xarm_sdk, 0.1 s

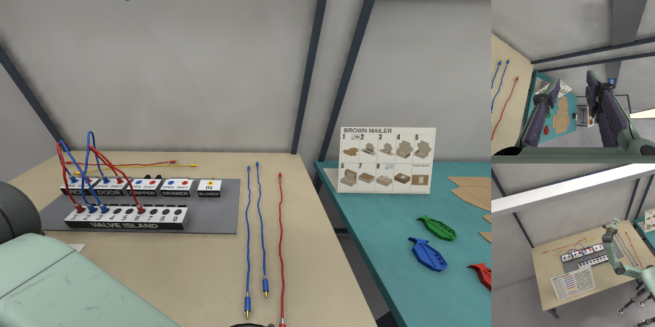R 647 228 618, 71 -65 -26, 4 -34 94, 40. Base. Camera 244 3 516, 82 2 -57, 3 -100 0
arm.set_servo_cartesian([647.1, 227.9, 617.6, 105.6, -12.6, 44.2])
arm.set_gripper_position(283)
base.move(0.0, 0.0, 0.0)

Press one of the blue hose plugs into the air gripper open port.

arm.set_servo_cartesian([647.0, 227.9, 617.6, 105.6, -12.6, 44.2])
base.move(1.7, -20.8, 0.0)
